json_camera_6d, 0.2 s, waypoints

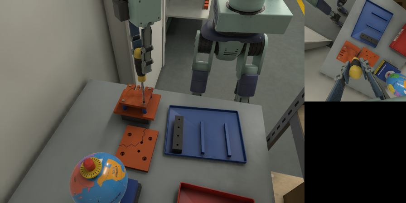R -27 -106 531, 2 67 74, 53 62 -58, 32. Base. Camera 589, -3 -66 -75
{"arm": {"position": [-0.027, -0.106, 0.531], "rotation": [0.848, -0.405, 0.341, 0.529, 0.623, -0.577], "gripper": 0.032}, "base": [0.000, 0.000, 0.000]}

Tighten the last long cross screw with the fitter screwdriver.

{"arm": {"position": [-0.025, -0.103, 0.531], "rotation": [0.995, -0.086, 0.046, 0.095, 0.737, -0.669], "gripper": 0.023}, "base": [0.000, 0.000, 0.000]}
